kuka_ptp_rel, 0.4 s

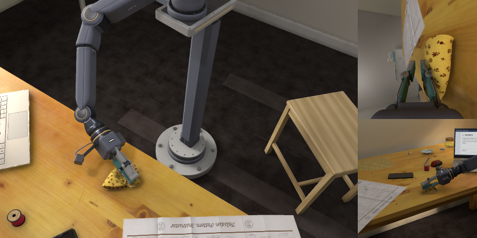R joints 35 111 63 71 -2 38 -37, 589 222 35, 11 95 -31, 12 -32 -94, 15. Camera 855 572 827, -50 -38 -77, -66 75 6

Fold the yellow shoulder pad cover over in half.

PTP_REL {A1 0.01, A2 -1.07, A3 -0.40, A4 1.19, A5 -0.07, A6 -1.23, A7 0.58}
GRIP(15.0)
